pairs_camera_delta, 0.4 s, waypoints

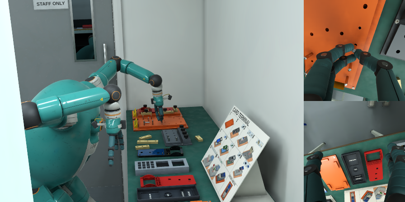R -138 200 1431, 4 96 27, 12 -27 96, 126, tips 0 -75 146, 12 74 147, -12 74 147. L 51 102 2220, 13 92 37, 25 33 -91, 0, tips 0 8 145, 12 -9 147, -12 -3 144. Base. Camera 720, -4 -97 -25

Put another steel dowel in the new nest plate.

R: position x=+0 y=-1 z=+0 rotation rx=-0.7 ry=+0.1 rz=+0.0 | L: position x=+2 y=+4 z=+1 rotation rx=+0.8 ry=+5.7 rz=+1.9 thumb thumb_x=+0 thumb_y=-6 thumb_z=-3 index index_x=+0 index_y=+10 index_z=-4 middle middle_x=+0 middle_y=+1 middle_z=-1 | base forward=+0 left=+0 turn_left=+0.0
